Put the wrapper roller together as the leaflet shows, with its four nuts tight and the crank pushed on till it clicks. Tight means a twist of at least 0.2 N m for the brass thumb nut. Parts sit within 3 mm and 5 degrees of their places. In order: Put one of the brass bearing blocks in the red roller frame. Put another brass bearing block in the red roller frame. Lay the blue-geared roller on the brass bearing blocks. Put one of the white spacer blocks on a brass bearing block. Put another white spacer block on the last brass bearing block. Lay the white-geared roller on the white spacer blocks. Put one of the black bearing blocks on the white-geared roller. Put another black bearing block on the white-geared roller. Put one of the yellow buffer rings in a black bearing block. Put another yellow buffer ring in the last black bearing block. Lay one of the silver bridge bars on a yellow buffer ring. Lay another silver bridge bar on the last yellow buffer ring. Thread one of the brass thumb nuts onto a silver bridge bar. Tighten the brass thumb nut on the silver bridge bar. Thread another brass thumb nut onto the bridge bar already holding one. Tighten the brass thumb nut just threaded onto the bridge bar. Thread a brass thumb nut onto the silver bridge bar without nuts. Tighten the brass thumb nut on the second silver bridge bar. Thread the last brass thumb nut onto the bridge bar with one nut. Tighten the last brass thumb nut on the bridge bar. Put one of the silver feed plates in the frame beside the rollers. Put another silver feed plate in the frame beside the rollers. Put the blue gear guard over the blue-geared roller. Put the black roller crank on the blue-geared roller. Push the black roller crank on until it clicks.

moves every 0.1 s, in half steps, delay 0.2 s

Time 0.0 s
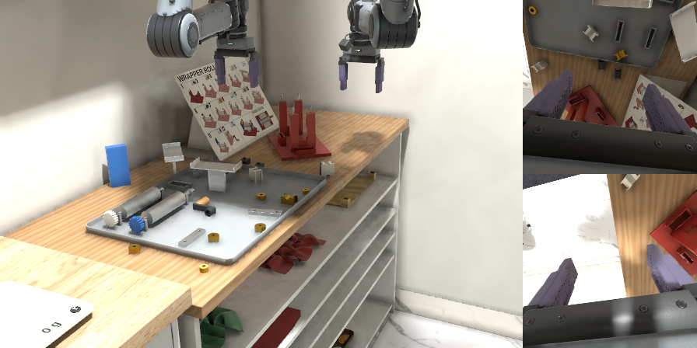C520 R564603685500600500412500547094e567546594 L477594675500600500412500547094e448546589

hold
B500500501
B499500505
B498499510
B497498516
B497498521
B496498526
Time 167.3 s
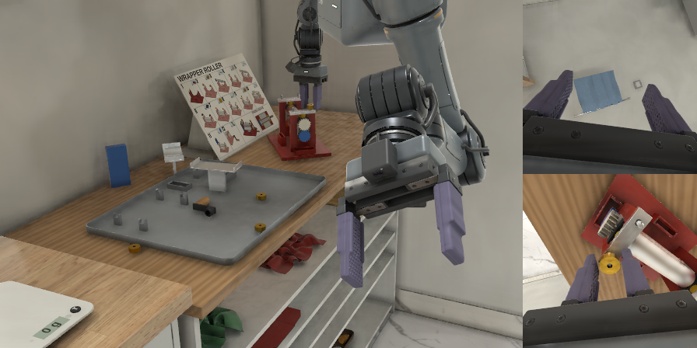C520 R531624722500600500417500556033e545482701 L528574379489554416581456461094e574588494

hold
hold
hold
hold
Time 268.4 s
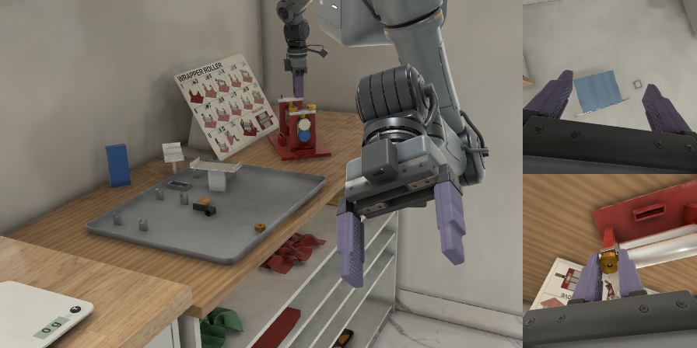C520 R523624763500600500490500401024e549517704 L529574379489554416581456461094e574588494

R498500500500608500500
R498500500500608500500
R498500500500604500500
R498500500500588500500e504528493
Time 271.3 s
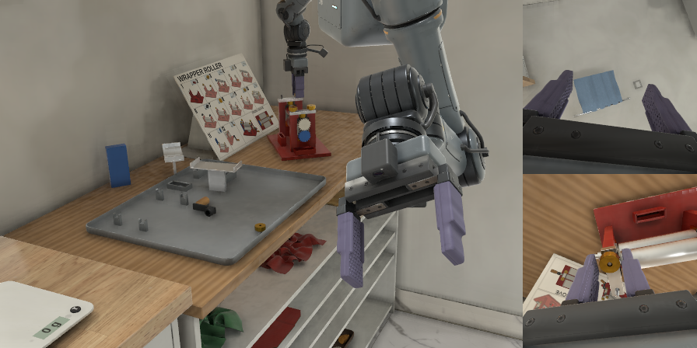C520 R523624763500600500547500412033e547514705 L529574379489554416581456461094e574588494

R500500500500394500500
R500500502500394500500
R500500500500392500500e491488504
R500498500500392502500
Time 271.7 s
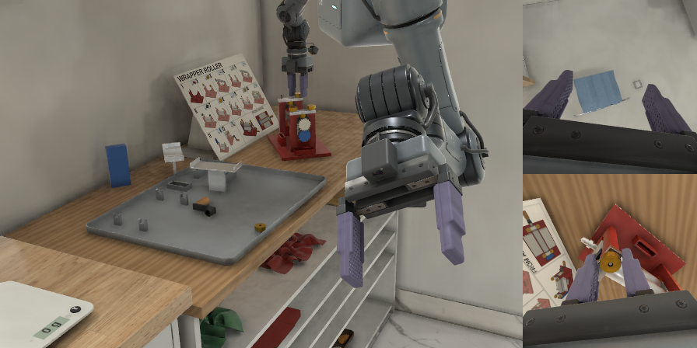C520 R523624763501600500594499465033e544509705 L528574379489554416581456461094e574588494

R502498500500392502500
R500500500500392500500
R498500500500392500500
R500500500500392500500
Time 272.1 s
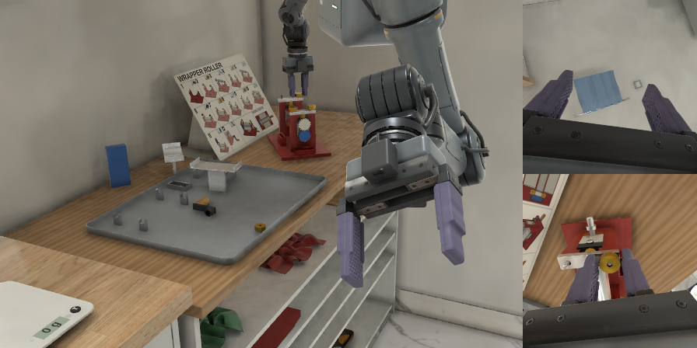C520 R523624763500600500583500555033e541506705 L529574379489554416581456461094e574588494

R502500500500394500500
R500500500500394502500e492494500
R500500500500392502500
R500500502500392500500
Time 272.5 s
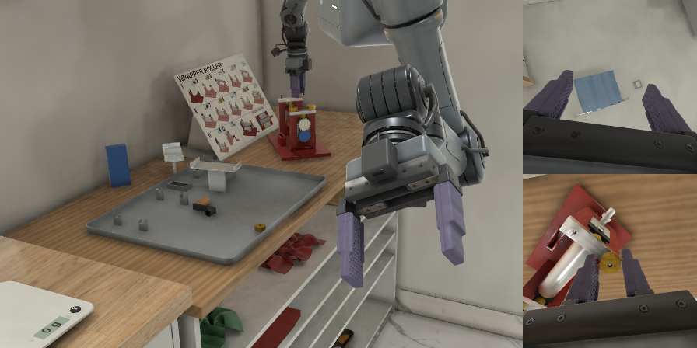C520 R523624763500600500526500597033e538503706 L528574379489554416581456461094e574588494

R500500500500392500500
R498500500500396500500
R500500500500410500500
R500500500500432500500
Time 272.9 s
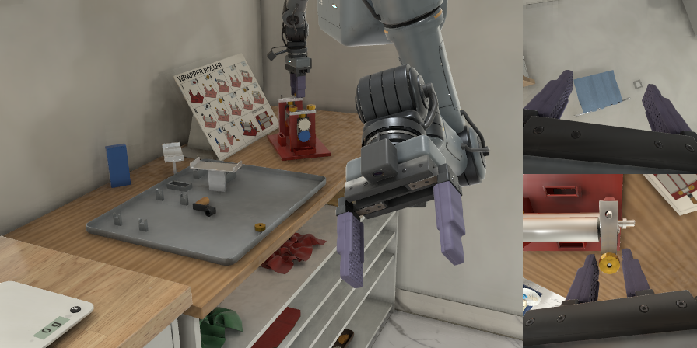C520 R523624764500600500439500579033e535502706 L529574379489554416581456461094e574588494

R500500500500462500500
hold
hold
R500500500500502500467
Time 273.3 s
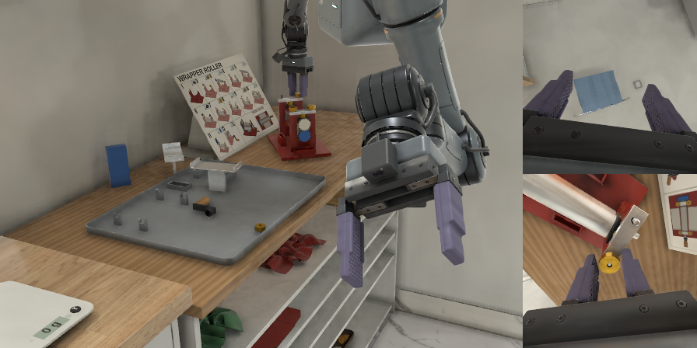C520 R523624763500600500422500562033e534501705 L528574379489554416581456461094e574588494

hold
R500500500500500500500
hold
hold
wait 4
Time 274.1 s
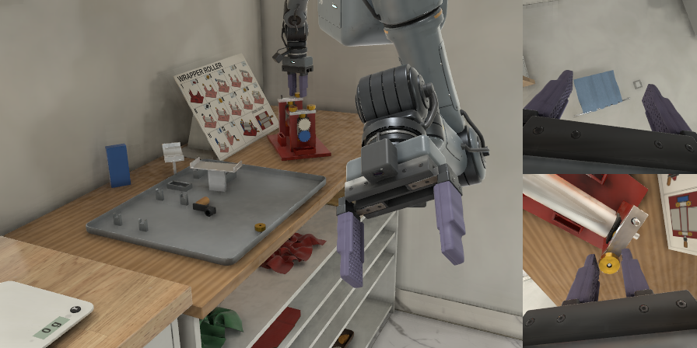C520 R523624763501600500422501563025e534501705 L528574379489554416581456461094e574588494

hold
R500500502500504500500e510504500
R500500502500526500500e508504500
R500500502500552500500
R500500502500574500500
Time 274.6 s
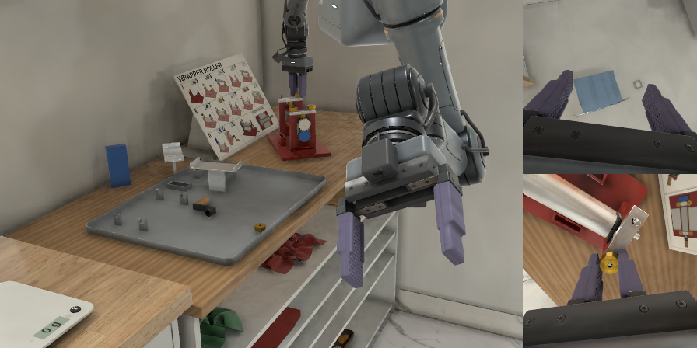C520 R523624763501600500428501569024e535502706 L529574379489554416581456461094e574588494

R500500502502592500500
R500500500502600500500
R500500500502600500500e516508501
R500500500500600500500
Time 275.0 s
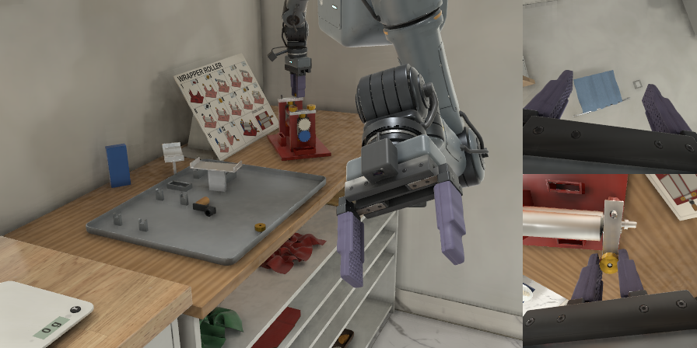C520 R523624763500600500475500597024e536502706 L529574379489554416581456461094e574588494

R500500500500600500500
R500500500502600500500
R500500500500600500500
R500500500500600498500e514514501
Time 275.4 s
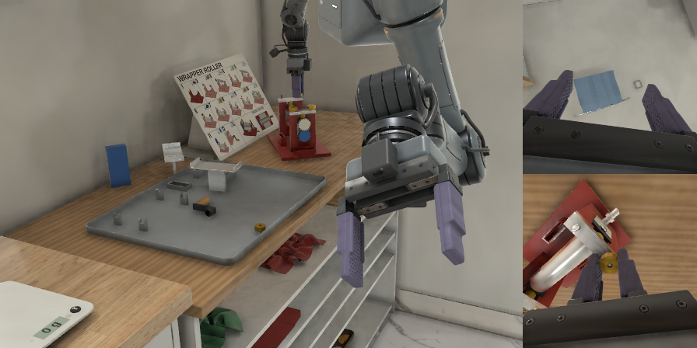C520 R523625764500600500558500581024e539504706 L528574379489554416581456461094e574588494

R500500500500600498500
R500500500500598500500
R500500500500598500500
R498500500500600500500
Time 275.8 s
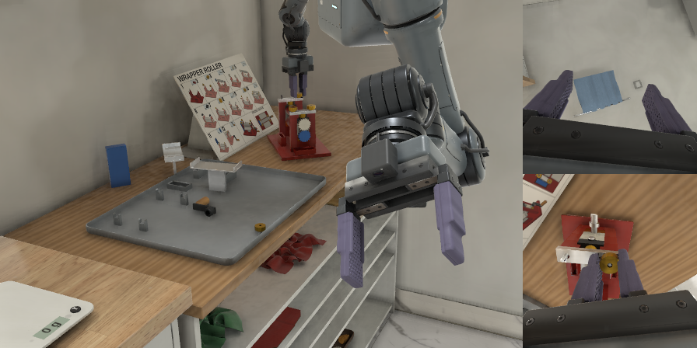C520 R523625764500600500596500528024e542507705 L529574379489554416581456461094e574588494

R498500500500600500500e515518499
R498500500500600500500
R498500500500600500500
R498500500500598500500e513522498
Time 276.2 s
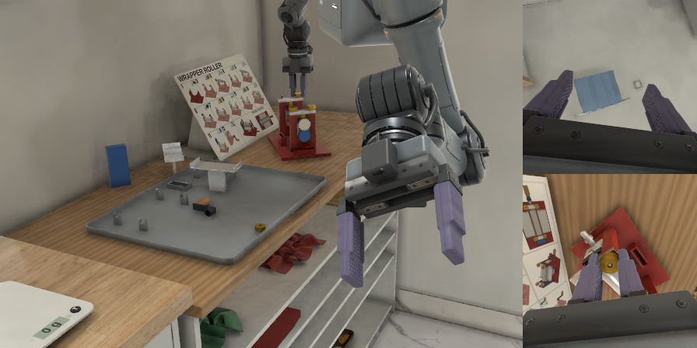C520 R523625764500600500588500453024e545510705 L529574379489554416581456461094e574588494

R498500500500598500500
R498500500500598500500
R498500500500598500500
R498500500500584500500
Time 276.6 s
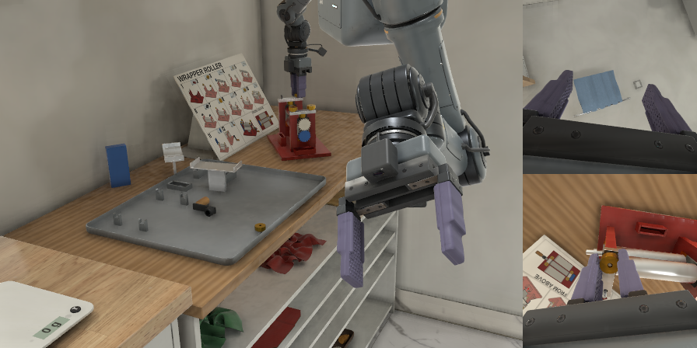C520 R523625763500600500522500403024e548515704 L529574379489554416581456461094e574588494

R498500500500564500500
R498500500500536500500e502516500
Le496504501
hold
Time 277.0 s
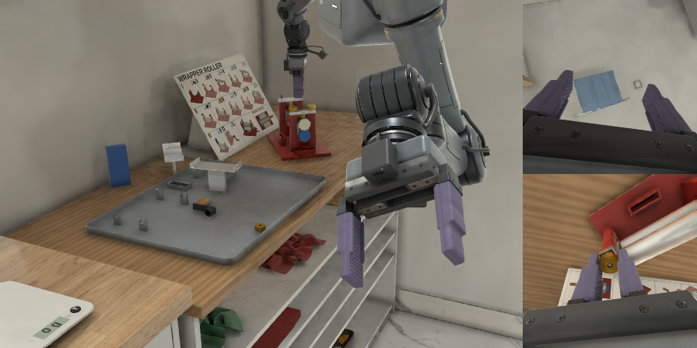C520 R523625763500600500475500403024e549518704 L529574379489554416581456461094e574588494

hold
R498500500500522500500
R498500500500542500500
R498500500500532500500
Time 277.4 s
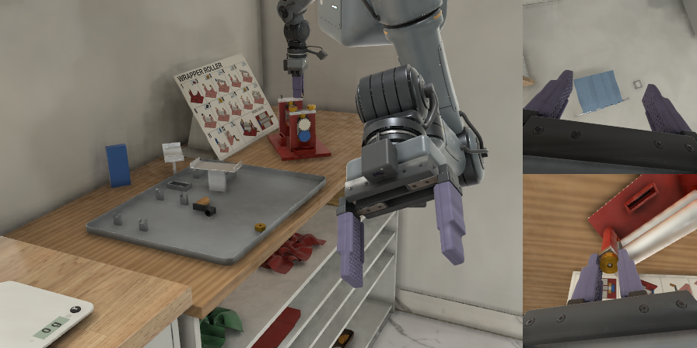C520 R523625763501600500468500405024e549519704 L529574379489554416581456461094e574588494

hold
hold
R498500500500504502514
R498500500500502502510
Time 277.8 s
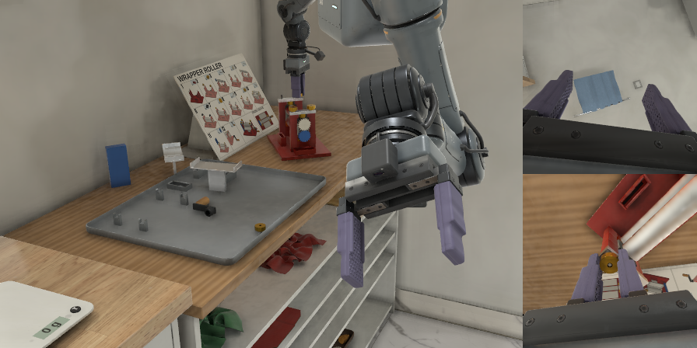C520 R523625763501600500456500410024e550520703 L529574379489554416581456461094e574588494

hold
R498500500500502500500
hold
hold
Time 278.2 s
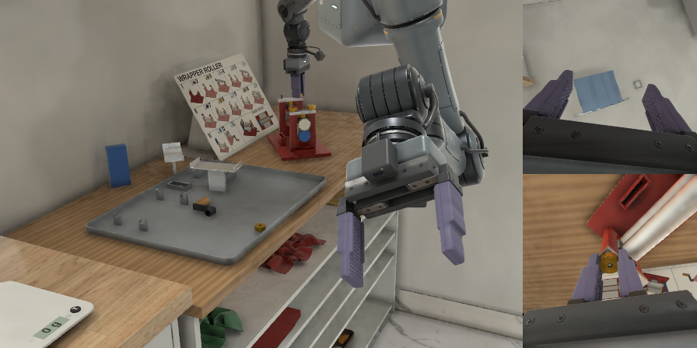C520 R523625763500600500456500410029e550520703 L529574379489554416581456461094e574588494

hold
hold
hold
R500486500
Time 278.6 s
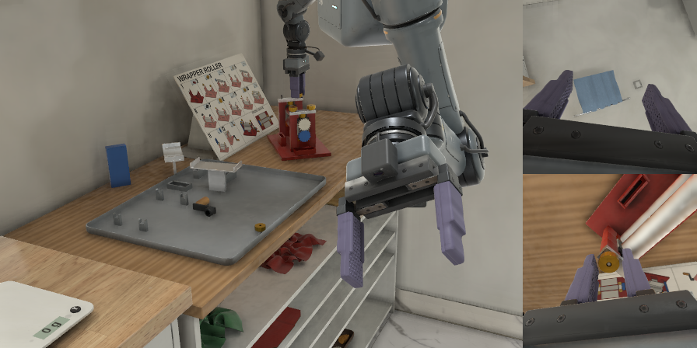C520 R523625763500600500455500411034e550520703 L529574379489554416581456461094e574588494

R499474496500498500500
R497470485500492500500
R494472468498484500500
R492482447500474500500
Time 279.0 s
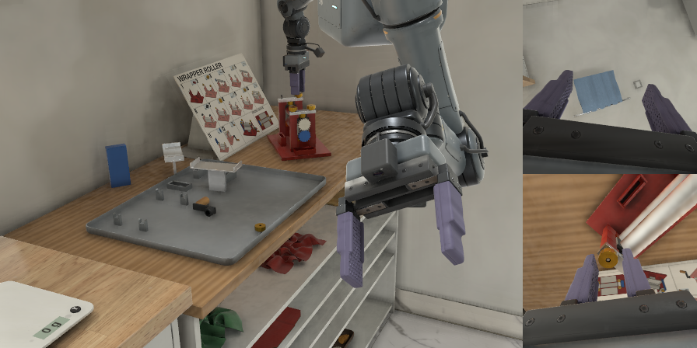C520 R523620762500600500458500409034e553518703 L528574379489554416581456461094e574588494

R489494432500466500508
R487500426500464500500
R485500425498464502500
R487500424498462502500e538496485
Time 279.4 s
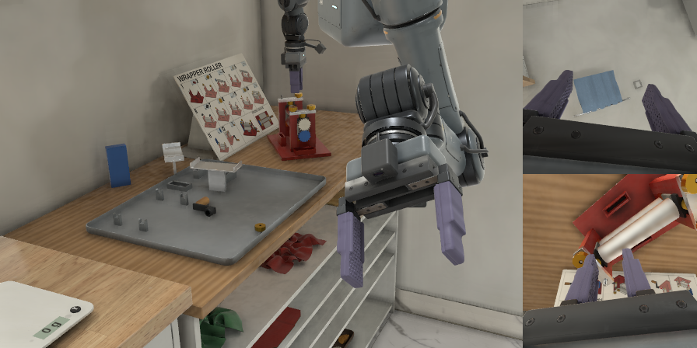C520 R520618746500600501484501401041e565515700 L528574379489554416581456461094e574588494

R487500424500462500500e531498488
R487500424500464500500e527494487
R487500426498464500500e520492490 Le500498500
R487502426498462500500e518492491
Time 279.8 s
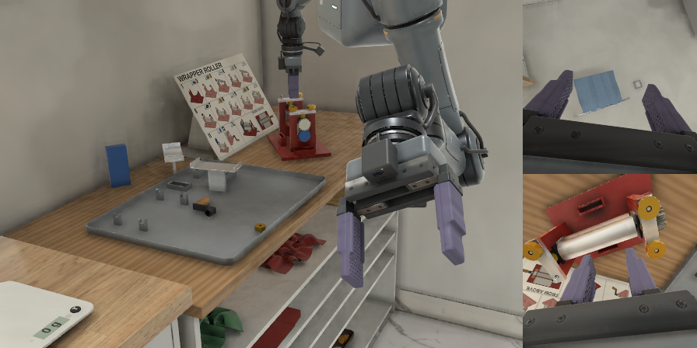C520 R517617729500600501512501401042e572513697 L528573379489554416581456461094e574588494

R487500426498462500500e516492493
R487498424498462500500e509492496 Le502498500
R487502426500464500500e507492497
R487506426500464502500e498496500
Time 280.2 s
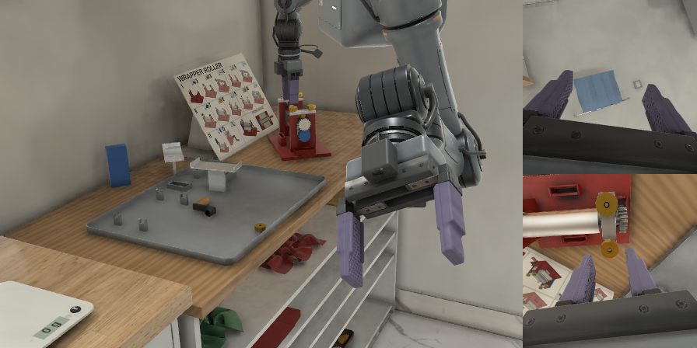C520 R514617713500600500541500409042e575512696 L528573379489554416581456461094e573589494

R487508424498462500500e495500503
R487512424498462500500
R487516424500464500500
R487518426500464500500
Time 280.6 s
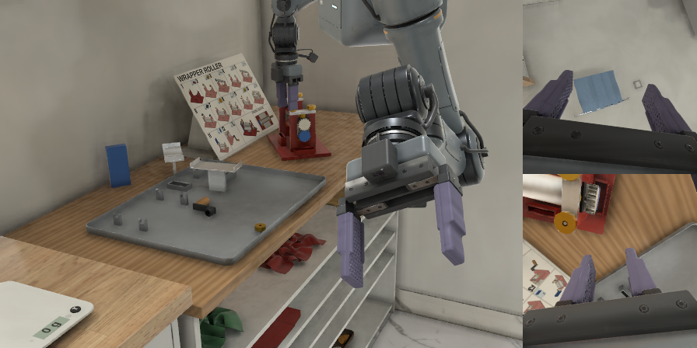C520 R511620696500600500565500424042e574511696 L528574379489554416581456461094e574588494

R487520426500462502500e473508511
R487520426500462502500e467512512
R487520424500462500500
R487518426500464500500e428496522
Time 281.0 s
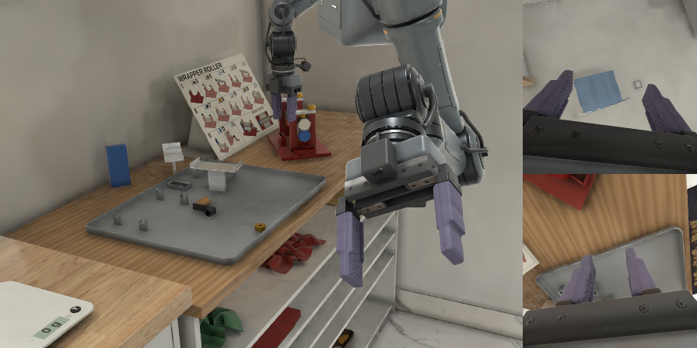C520 R508624679500600500584500446042e567512699 L529574379489554416581456461094e574588494

R487518426498464500500e408484528
R487518426498462500500e392488521
R487518426500462500500e385498515
R487520424500464500500e378508508
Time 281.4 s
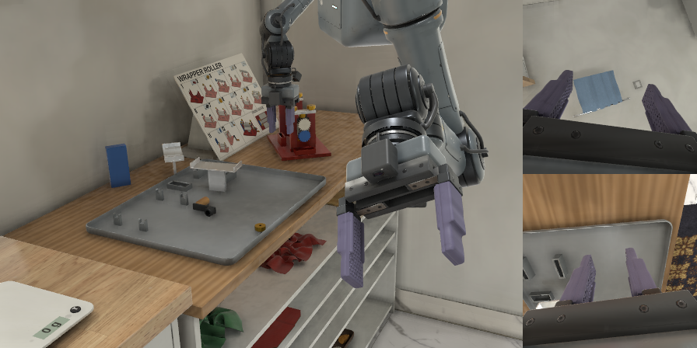C520 R505628662500600500596500473042e547510705 L528574379489554416581456461094e574588494

R487520424500464500500e382522496
R487518424500462500500e391530486
R487520426498462500500e399540477
R489522424498462500500e404548470
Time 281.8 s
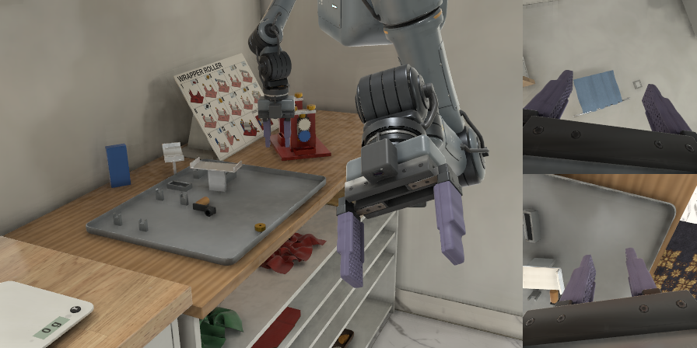C520 R502632648500600501600500497042e521515704 L529574379489554416581456461094e574588494

R487520424500464500500e402552459
R485518425500464500500
R485518425500462500500
R487520426500462500500
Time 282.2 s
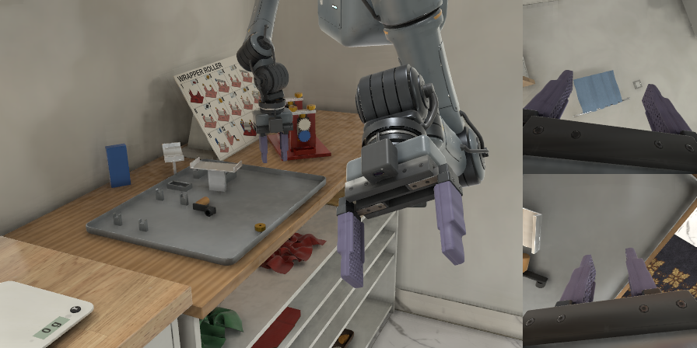C520 R500637630500600500597500526042e499526696 L528574379489554416581456461094e574588494

R487520426500464500500
R489520426500462500500e422540421
R487520426500462500500
R485520425500464500500
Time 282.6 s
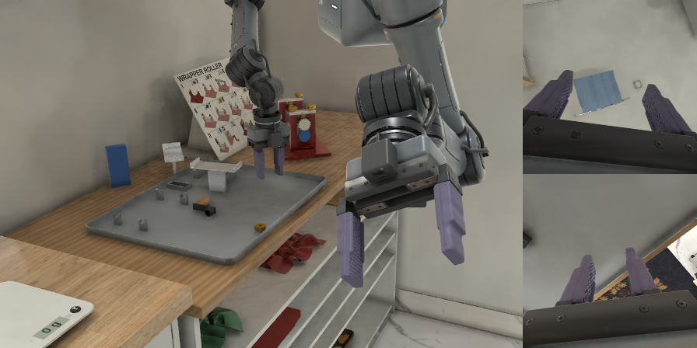C520 R496642612500600500583500556042e481536680 L529574379489554416581456461094e574588494

R487518424500464500500
R489518424500462500500
R487520426500462500500
R488520430500464500500e468518418
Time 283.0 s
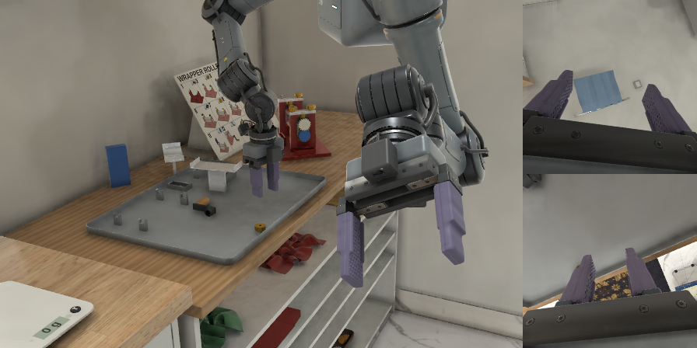C520 R493646595500600500563500577042e469544661 L529574379489554416581456461094e574588494

R489516434500468500500e473512423
R490512451500476500500
R494508470500486500500
R498504487500494500500
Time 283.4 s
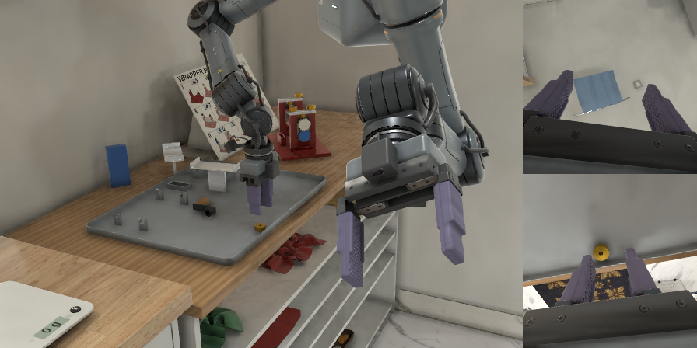C520 R491649583500600500547500588042e464547645 L528573379489554416581456461094e574588494

hold
hold
hold
R500508502
R497520504
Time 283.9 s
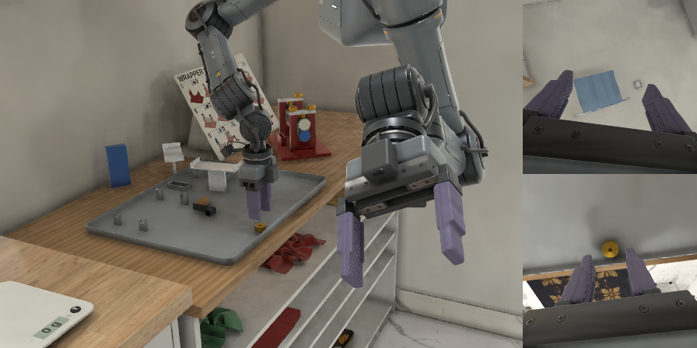C520 R491650581500600500544500590042e463547643 L528574379489554416581456461094e574588494

R499532504
R500538502
R500532500
R500522500
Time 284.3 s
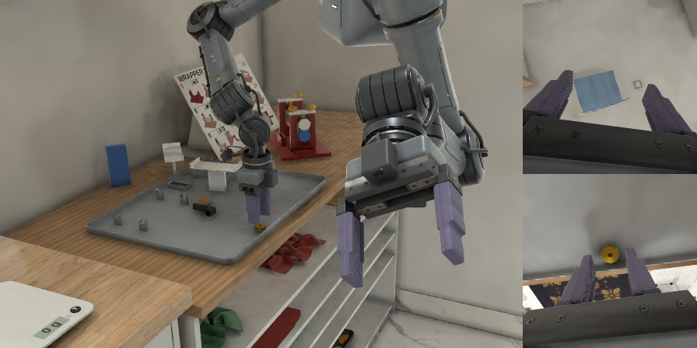C520 R491656582500600500544500590042e465550643 L528574379489554416581456461094e574588494

R500512500
hold
hold
R500500500500500502460
